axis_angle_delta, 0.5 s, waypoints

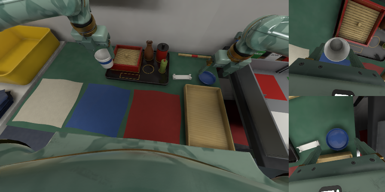R 514 -296 67, 15 1 -99, -1 -100 -1, 106. L 514 225 128, 16 0 -99, 1 -100 0, 75. Base. Head 6 64. Camera 178 6 437, 43 4 -90, 10 -100 0

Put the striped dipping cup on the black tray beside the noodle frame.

right position: 0.0 0.0 0.0
left position: 3.9 -18.5 -0.7; rotation: -0.82 -0.53 -0.21 0.3; gripper: 7.1
base: 0.0 0.0 0.0
head: 0.0 -0.1
